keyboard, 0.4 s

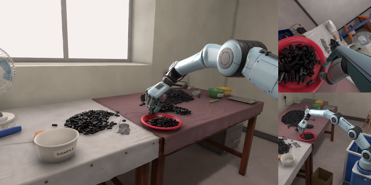R 89 306 921, -15 97 19, -80 -1 -59, 9, tips 18 37 148, 18 75 149, 8 52 85, -12 48 76, -25 47 68. Camera 360, 1 22 98, 100 -4 0

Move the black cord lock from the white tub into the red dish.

> d2 f20 x3
